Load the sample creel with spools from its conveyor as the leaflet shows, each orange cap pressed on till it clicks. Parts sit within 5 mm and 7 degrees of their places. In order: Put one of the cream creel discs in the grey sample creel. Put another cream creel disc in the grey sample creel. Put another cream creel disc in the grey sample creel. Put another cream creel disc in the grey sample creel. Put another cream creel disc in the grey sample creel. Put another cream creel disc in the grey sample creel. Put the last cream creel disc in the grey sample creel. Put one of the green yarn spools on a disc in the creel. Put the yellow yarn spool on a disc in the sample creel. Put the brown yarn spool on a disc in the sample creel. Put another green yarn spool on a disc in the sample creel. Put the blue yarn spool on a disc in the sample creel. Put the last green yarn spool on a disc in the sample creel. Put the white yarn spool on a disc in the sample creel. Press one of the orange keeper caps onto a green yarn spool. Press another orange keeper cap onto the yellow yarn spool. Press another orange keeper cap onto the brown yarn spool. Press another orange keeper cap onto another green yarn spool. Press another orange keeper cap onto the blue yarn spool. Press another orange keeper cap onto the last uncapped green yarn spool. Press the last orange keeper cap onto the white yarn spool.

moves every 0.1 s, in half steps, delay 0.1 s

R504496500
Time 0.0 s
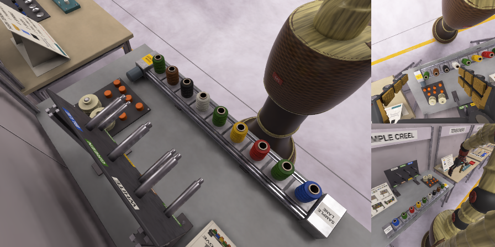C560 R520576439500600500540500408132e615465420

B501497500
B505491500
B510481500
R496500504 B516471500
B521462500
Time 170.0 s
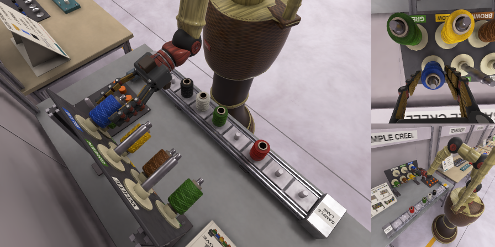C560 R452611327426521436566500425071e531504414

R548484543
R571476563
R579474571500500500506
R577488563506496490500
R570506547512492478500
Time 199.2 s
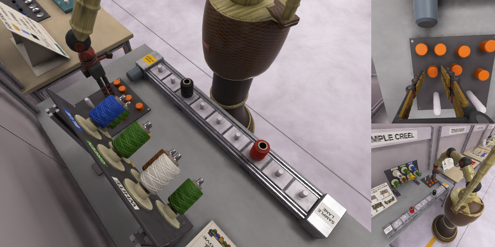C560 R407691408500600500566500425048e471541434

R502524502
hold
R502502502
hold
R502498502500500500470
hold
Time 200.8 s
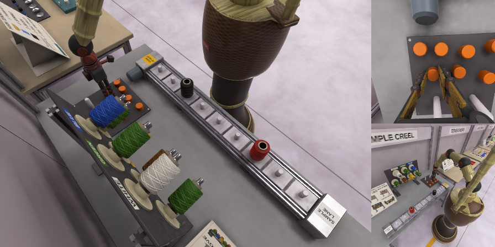C560 R406695408500600500566500425031e470545433

R502458502
R500474502
R500488502
hold
hold
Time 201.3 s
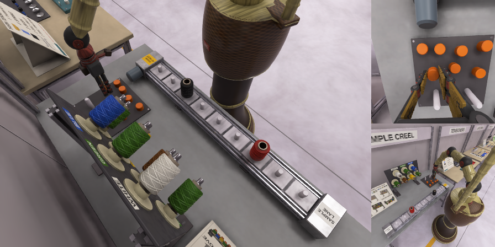C560 R406687408500600500566500425031e472539434

hold
hold
hold
R504494504
hold
hold
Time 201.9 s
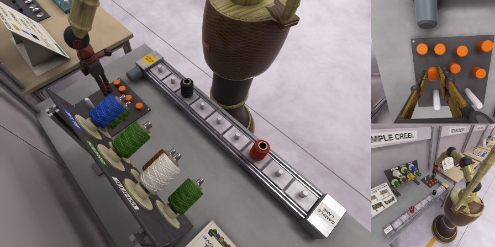C560 R407687408500600500566500425031e472539434

hold
hold
R514476494496502510500
R528456486492502520500
R544436476488502530500
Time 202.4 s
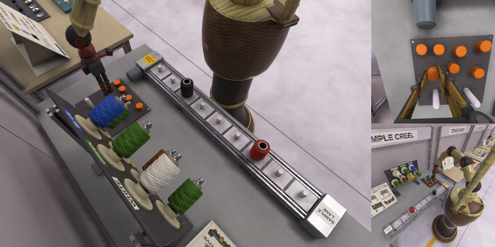C560 R408685407496600498565501424031e473537434

R558436469486500532500
R564438463484498532500
R566444459482498532500
R564446459480498530500
R564448459478498530500
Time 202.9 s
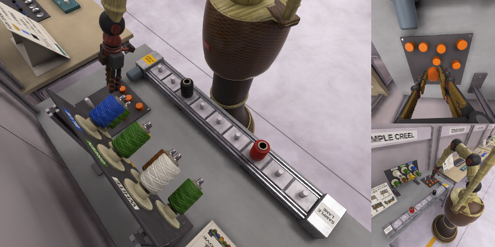C560 R423670398468593484564509423031e490515433

R566446457478496530500
R571446453478496530500
R568446453478496532500
R567448453476496530500
R565450453476496530500
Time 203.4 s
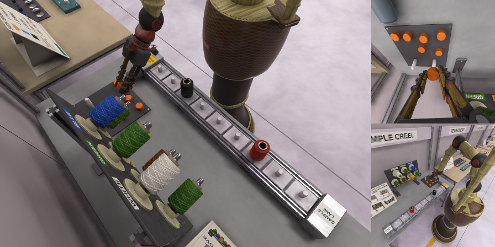C560 R440657387445577467563512423031e506506431

R563450451474496528500
R563450451472496528500
R561450449472494528500
R559450447470494526500
R557450445470494524500
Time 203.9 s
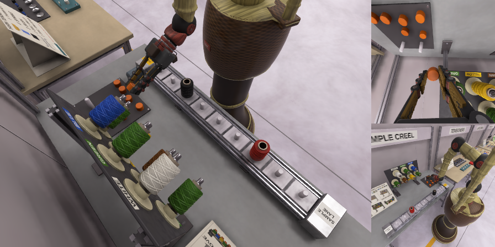C560 R455644374430552450563510423031e518506425

R553450441468494524500
R545452438468494522500
R533460444472494518500
R518468456478494514500
R508482476
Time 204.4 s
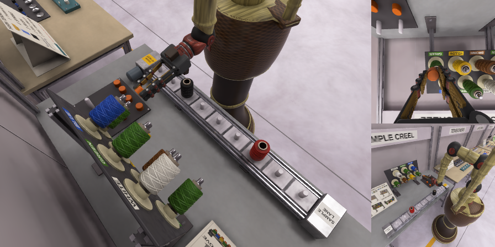C560 R466633359426524437565502424031e526512416

R502492492
R500496500498500500500
hold
R502496502
R494498496
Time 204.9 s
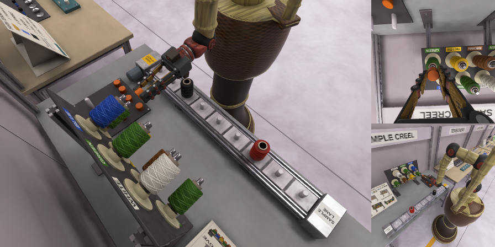C560 R467632357426520436565500424031e527514414

R480502486
R472504482
R474504484
R482500488
R488500490
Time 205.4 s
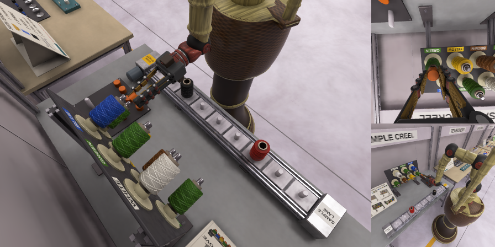C560 R461633353426520436565500424031e524516413

R488498490
R486500490
R484500488
R484502488
R486500490
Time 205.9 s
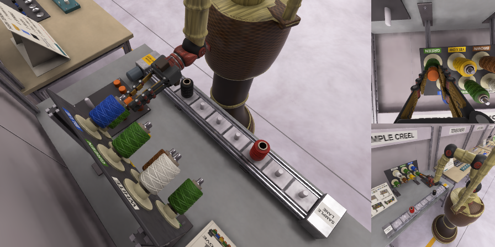C560 R458634350426520436565500424031e523518412

hold
R494498496
R504496504
R510494510
R512494510
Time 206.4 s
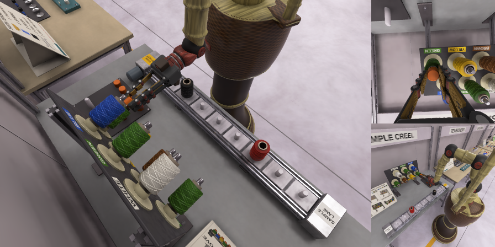C560 R458634350426521436566500425031e522518412

hold
hold
R510494510500500502517
Re506504502
hold
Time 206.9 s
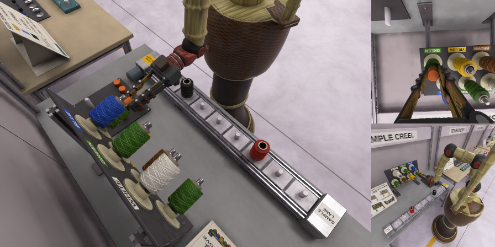C560 R458634350426520436566500425031e523517413

hold
hold
hold
hold
hold
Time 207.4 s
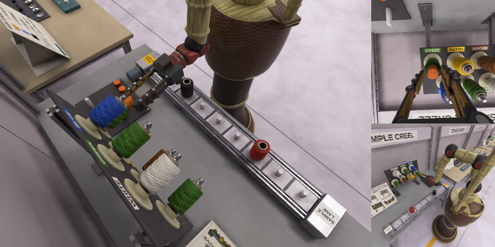C560 R460634351426520436566500425048e524517413

R512494512
R536488534502500498500
R541492554508500494500
R525508566520500486500
R497530568528502478500
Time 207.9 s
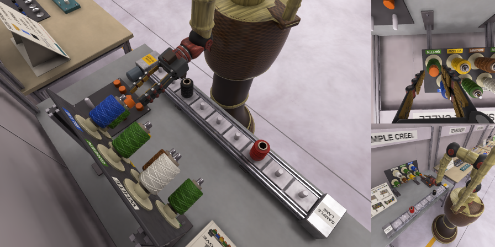C560 R465633358427525437566502425048e526514415

R473542564532504474500
R461550558532504474500
R455550552530502472500
R455552550528502470500
R453548548528504470500
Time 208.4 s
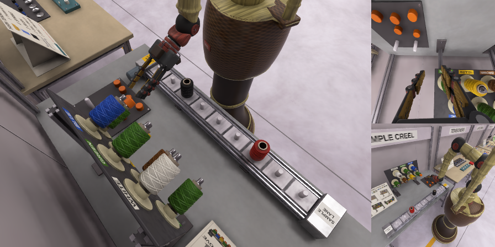C560 R457646372435556449565507425048e521506424

R453550548528504470500
R452550543526504468500
R450552541524504468500
R448550541524504468500
R450552539526504468500
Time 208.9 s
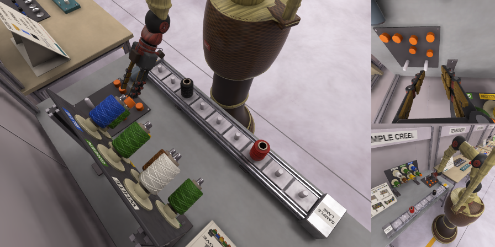C560 R444660383452581466565507425048e509505429

R448550537526504468500
R448550533524504466500
R446550531522502466500
R444552533522502466500
R442552531522502466500
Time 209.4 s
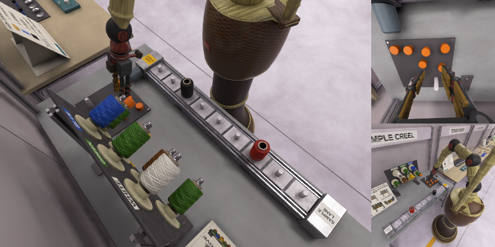C560 R430674391478597487566504425048e494515428

R448546525518502470500
R460536518514500476500
R476522514508500484500
R490506508504500494500
R500498504
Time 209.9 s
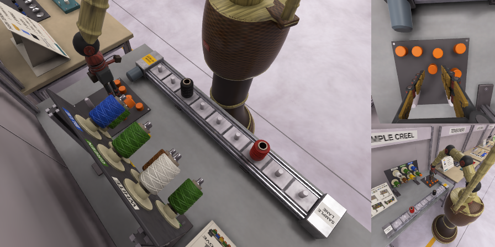C560 R419684395501600500566499425048e479532426

hold
hold
hold
hold
R498498502
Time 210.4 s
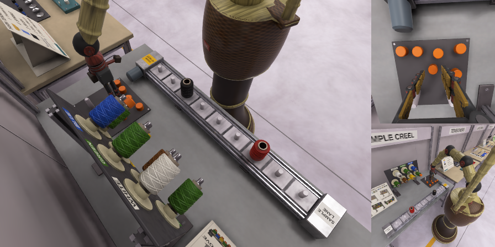C560 R419684395500600500566500425048e479533426

R498498502
hold
hold
R502516502
R502534502
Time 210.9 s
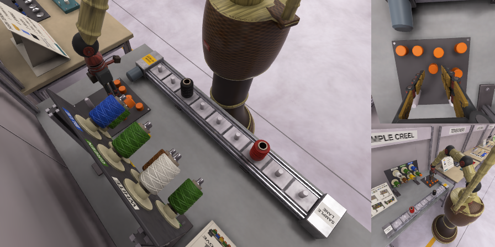C560 R418685395500600500566500425048e479534426

R504542502
R500534502
R502528502
R504524504
R502512502
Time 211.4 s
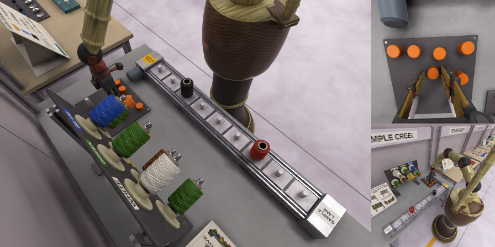C560 R419695395500600500566500425048e477541425

hold
hold
R500496502500500500470
hold
hold
hold
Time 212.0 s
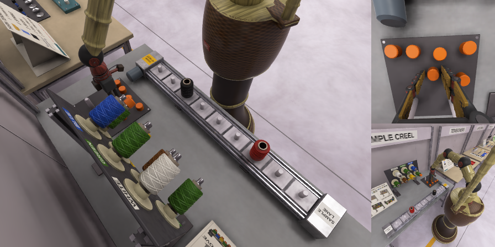C560 R419696395500600500566500425048e476543425

hold
hold
hold
hold
R502494504
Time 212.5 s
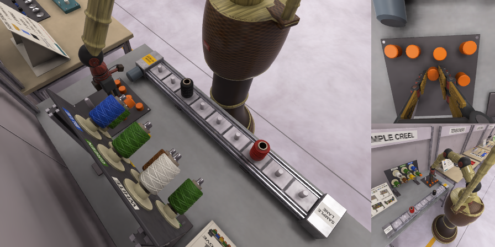C560 R419696395500600500566500425032e476543425

R502478504
R502462502
R500452502
R502458502
R502474502
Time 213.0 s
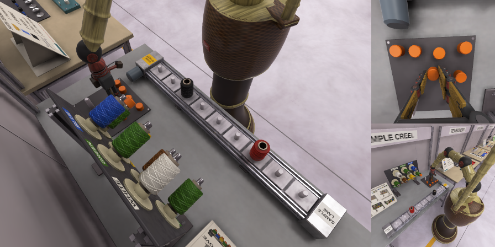C560 R419690395500600500566500425031e478538425

hold
hold
hold
hold
hold
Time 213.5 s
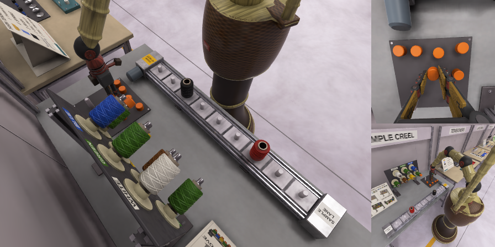C560 R419688395500600500566500425031e478536426

R502494504
R504494504
R504494504
hold
hold
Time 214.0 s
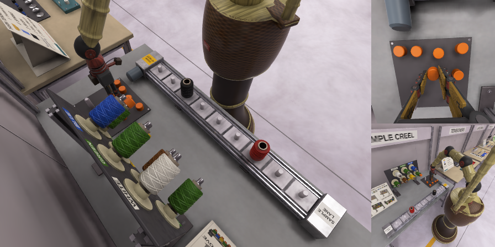C560 R419687395500600500566500425031e478535426

hold
R514476494494500510500
R530454484490500518500
R550436471486498528500
R564434463482496530500
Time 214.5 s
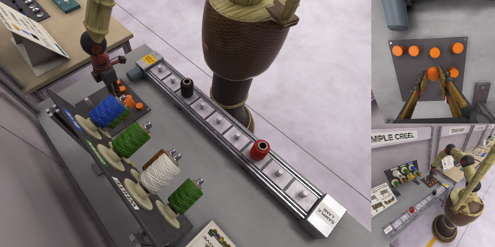C560 R422682393491600495565502424031e482529426

R570438455480494530500
R571442453478494528500
R569448451478494528500
R569448451476492528500
R573448447476492528500
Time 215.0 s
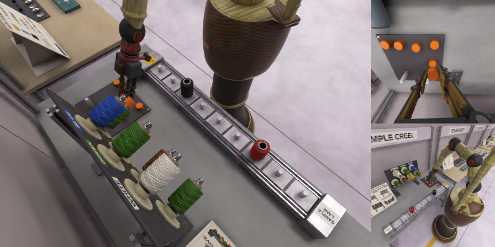C560 R440667381466591476568506427031e500511425

R577446445476494530500
R575448447476496530500
R571448447478496530500
R569448445476496530500
R569450445476498530500
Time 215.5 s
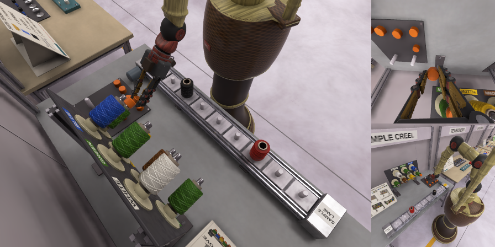C560 R458654367446573458569510428031e518505421

R567450443474500528500
R567450441472500528500
R565448439470498526500
R563450439468498526500
R555448433466500522500
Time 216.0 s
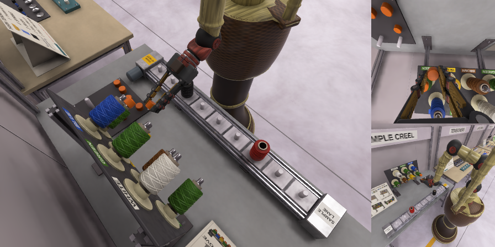C560 R475642352431546444567509426031e533507413

R549452433468500520500
R537458438472500516500
R522470452478500512500
R510482472486500506500
hold
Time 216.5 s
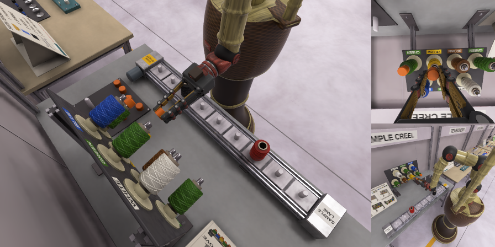C560 R485632337426522436565501424031e543515404

hold
hold
R488498492
R476502480
R472504476
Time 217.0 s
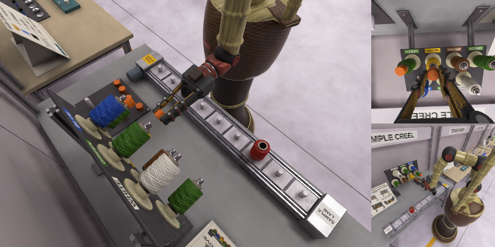C560 R483632335426521436565500424031e543516403

R480504484
R486500490
R488498492
R486498492
R484500490
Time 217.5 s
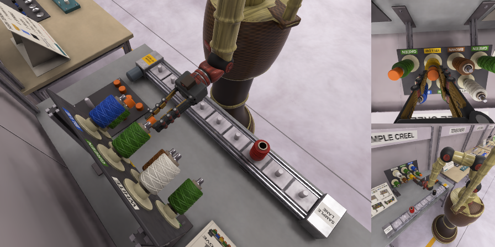C560 R478634330426521436565500424031e540518401

R484502488
R486500488
R486500490
R488500492
R498498500
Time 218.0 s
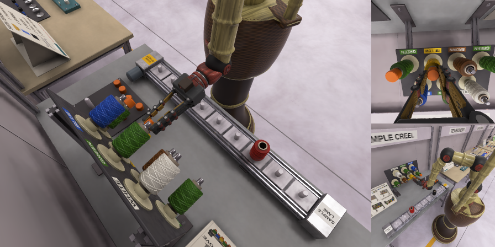C560 R477634329426521436565500424031e538520400

R508494508
R510494510
hold
hold
R508494510500498500517
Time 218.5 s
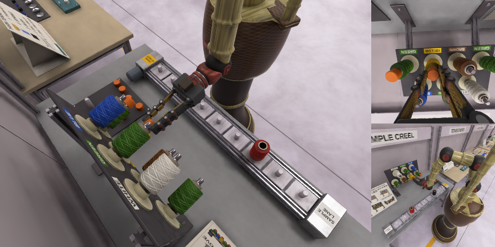C560 R477634329426521436565500424031e539519401

hold
hold
hold
hold
hold
R502498502
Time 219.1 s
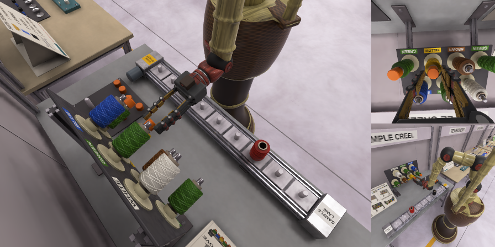C560 R478634330426521436566500425048e539518401

R520492520502500500500
R538490544504500498500
R525502568514498492500
R497522580526496486500
R467536582534496480500
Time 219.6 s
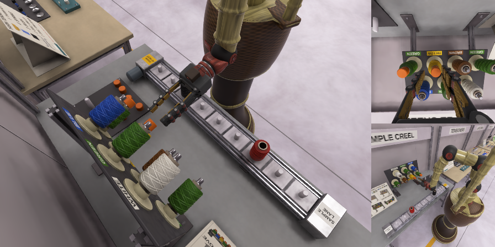C560 R482634339428528437567503426048e542514405

R453546578534498476500
R447546573532500474500
R449548571532500474500
R447546569530500472500
R447548571530500470500
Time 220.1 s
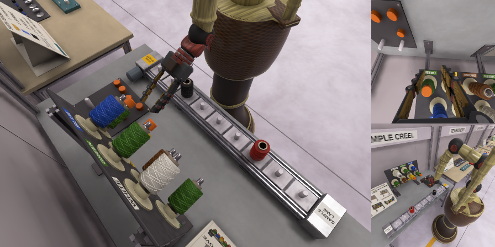C560 R470647357438559448570510429048e530506416

R445548571526500468500
R445548569526502466500
R443548569526504466500
R443548567526506468500
R445550565526508470500
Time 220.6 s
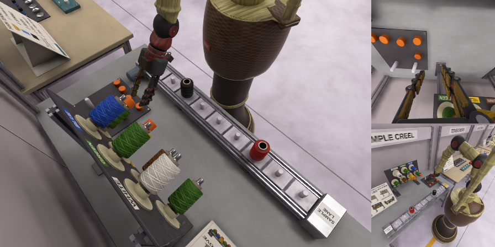C560 R455660375458584465571507430048e515504424

R445550565526508470500
R445550565526508470500
R443552567524508470500
R443554569522510468500
R447552565520508468500
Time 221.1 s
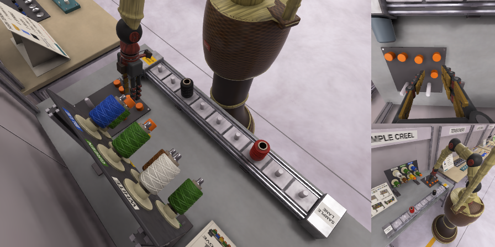C560 R441674390481597488568504427048e498513426

R457546554518506472500
R470536540514504480500
R486518522508502490500
hold
hold
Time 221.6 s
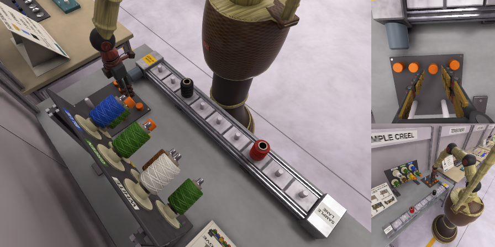C560 R432684400500600500566500425048e484527428

hold
hold
hold
hold
R498500502
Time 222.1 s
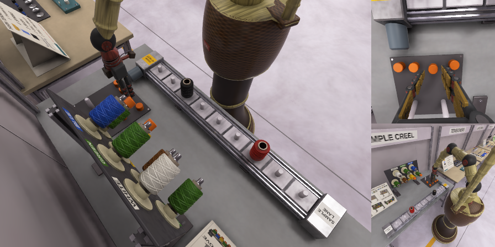C560 R432684400500600500566500425048e484527428

hold
R500498502
hold
hold
R502516502
R502534504
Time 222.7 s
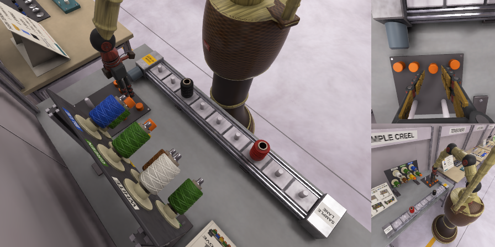C560 R432684400500600500566500425048e484527428

R504542504
R500534502
R500526502
R504524504
R502512504
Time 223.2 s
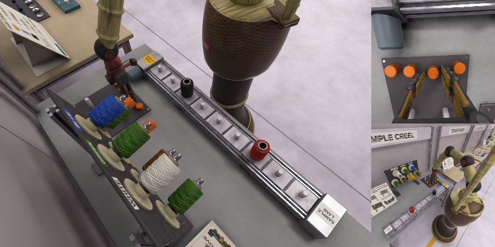C560 R432694400500600500566500425048e481534426

hold
R500496502
R502496502500500500469
hold
hold
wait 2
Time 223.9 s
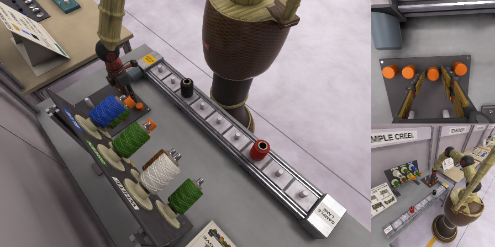C560 R432696400500600500566500425048e481536426

hold
hold
hold
hold
hold
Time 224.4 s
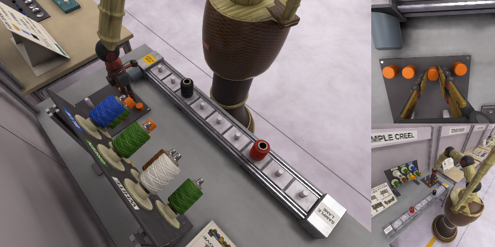C560 R432696400500600500566500425031e481536426

R502494502
R502480502
R500462502
R500454502
R502458504
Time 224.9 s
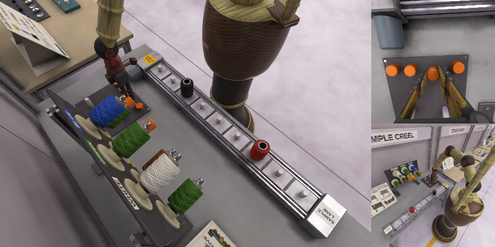C560 R432691400499600500566501425031e482533426

R502474504
hold
hold
hold
hold
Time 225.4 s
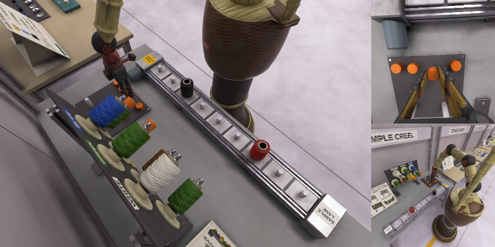C560 R432687400500600500566500425031e483529427

hold
hold
R504494504
hold
hold
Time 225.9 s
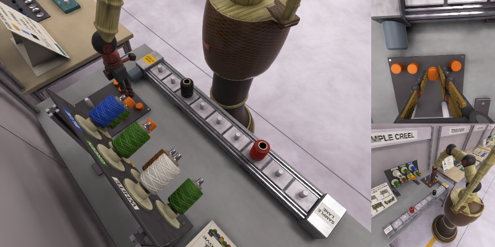C560 R432687401500600500566500425031e483529427

hold
R518474486494500508500
R536450468488498518500
R557434449484494526500
R571436439482490528500
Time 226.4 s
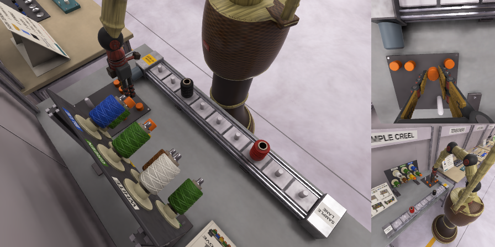C560 R437681396491600495566502425031e488523427

R577440431480488528500
R575444427478488528500
R573446427476488526500
R575448423474488526500
R579448417474490528500
